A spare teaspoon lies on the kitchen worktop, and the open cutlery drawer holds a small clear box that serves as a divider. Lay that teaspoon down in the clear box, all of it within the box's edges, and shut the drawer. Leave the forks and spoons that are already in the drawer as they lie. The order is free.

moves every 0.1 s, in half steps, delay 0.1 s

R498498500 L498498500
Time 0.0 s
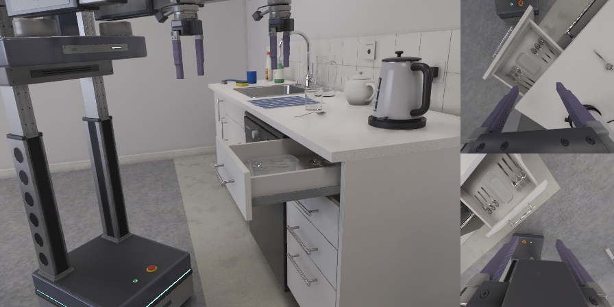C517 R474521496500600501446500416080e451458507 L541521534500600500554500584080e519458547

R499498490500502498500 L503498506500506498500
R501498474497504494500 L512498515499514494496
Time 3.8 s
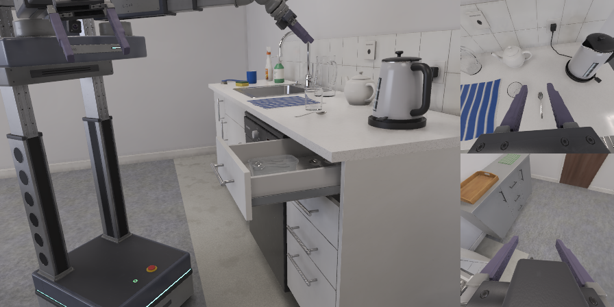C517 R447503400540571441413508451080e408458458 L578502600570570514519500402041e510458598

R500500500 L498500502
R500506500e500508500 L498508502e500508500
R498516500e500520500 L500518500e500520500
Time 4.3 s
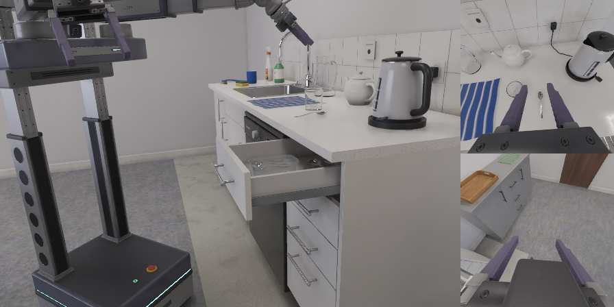C517 R447506400540571441413508451080e408462458 L578506600570570514519500402041e510462598

R500544500e502542498 L498544500e502542500
R500552500e503546496 L498552500e506546501
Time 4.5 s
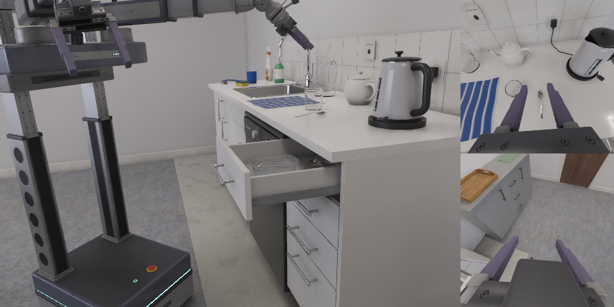C517 R447510400540571441413508451080e408464458 L578509600570570514519500402041e510464598

R498556502e503546496 L500556500e508546501
R498554502e501546496 L500556502e506546501
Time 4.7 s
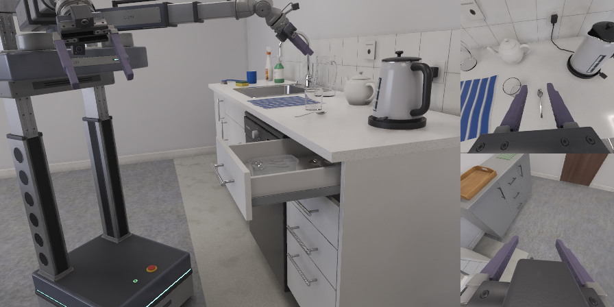C517 R447516400539572442413508451080e409471457 L578516600569571513519500402041e510471598

R498552500e502546498 L498554502e504546501
R500550500e502546498 L498550502e500546500
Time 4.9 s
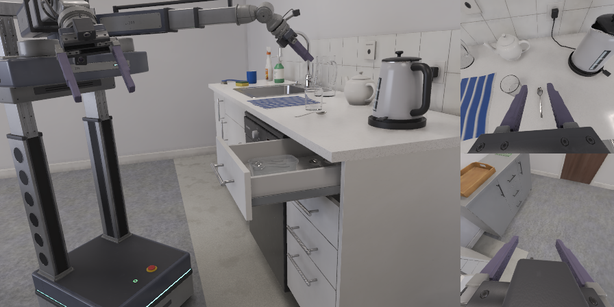C517 R447520400539572442413508451080e409474457 L578520600569571513519500402041e511474598

R500548500e500544500 L498548500e500544500
R500548502e500546500 L500550500e502546500
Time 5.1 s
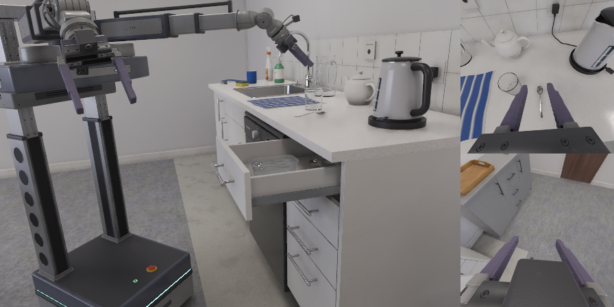C517 R447527400539572442413508451080e409481457 L578526600569571514519500402041e511481598

R498548502e500546500 L500550500e502546500
R498548500e500544500 L500548502e502544500
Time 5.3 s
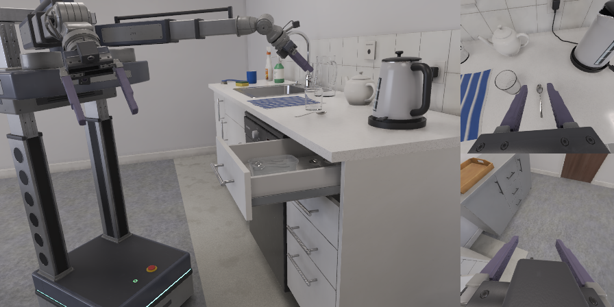C517 R447530400539572442413508451080e409484457 L578530600569571513519500402041e511484598

R498552500e502544498 L498552502e502544500
R500552500e502546498 L498552500e502546500
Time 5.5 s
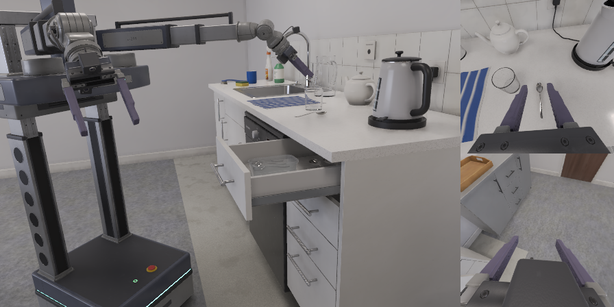C517 R447535400539572442413508451080e408489457 L578535600569571514519500402041e511489598

R500550500e502544500 L498550500e502544500
R500548502e500546500 L500548500e500546500
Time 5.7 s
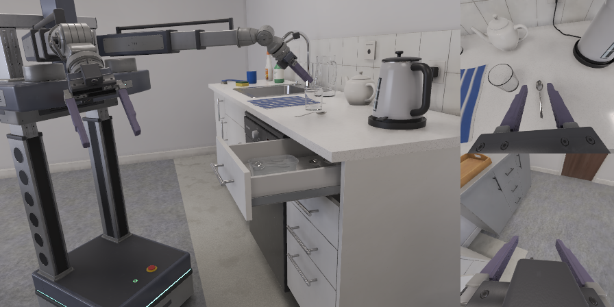C517 R447540400539572442413508451080e409494457 L578540600569571513519500402041e511494598

R498548502e500544500 L500550500e502544500
R498550500e500546500 L500552500e502546500
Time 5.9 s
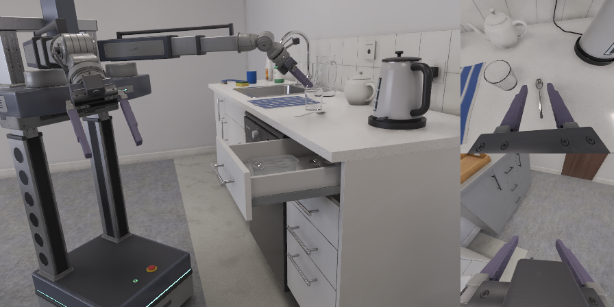C517 R447547400539572442413508451080e409501457 L578546600569571514519500402041e511501598

R498550500e500546498 L498550500e500546500
R500550500e502546500 L498550500e500546500
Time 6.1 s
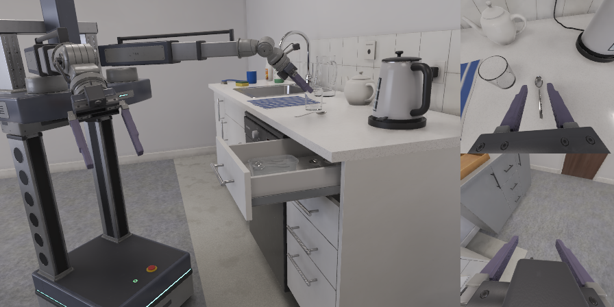C517 R447550400539572442413508451080e409504457 L578550600569571513519500402041e511504598

R500550500e502546500 L498550502e500546500
R500550500e500546500 L500550502e502546500
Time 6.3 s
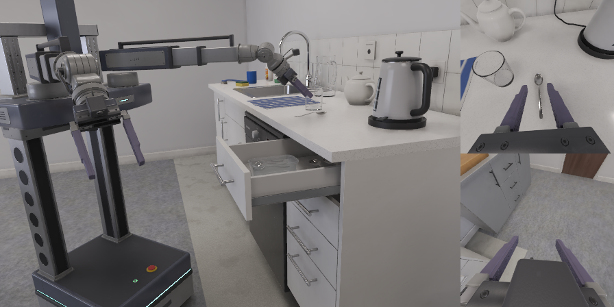C517 R447555400539572442413508451080e409509457 L578555600569571513519500402041e511509598

R498546502e498546502 L500546500e500546500
R498538502e497544506 L500538500e496544499
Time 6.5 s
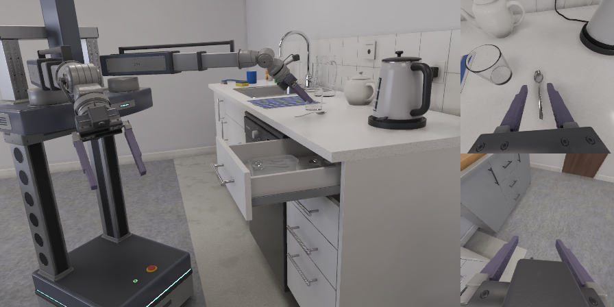C517 R447560400539572442413508451080e409514457 L578560600569571514519500402041e511514598

R498526500e497534504 L498526500e496534499
R500514500e500518500 L498514500e498518500
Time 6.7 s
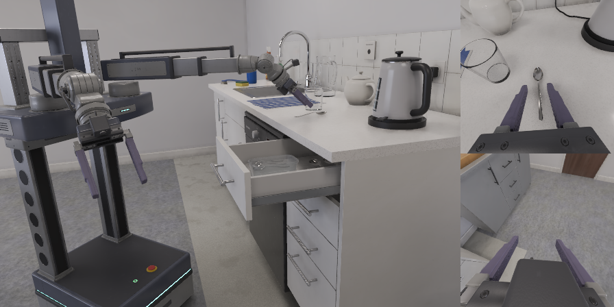C517 R447565400540571441413508451080e408521458 L578565600570570514519500402041e510521598

hold
hold
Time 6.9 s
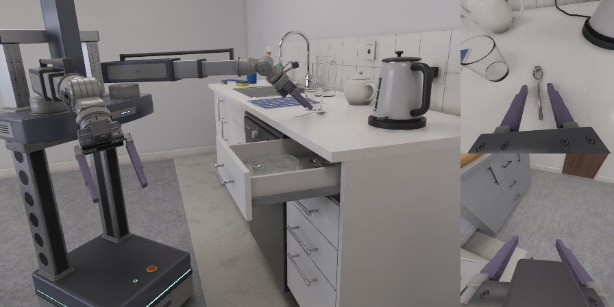C517 R447566400540571441413508451080e408521458 L578565600570570514519500402041e510521598

L500500502500500502494
L504510501499500508500
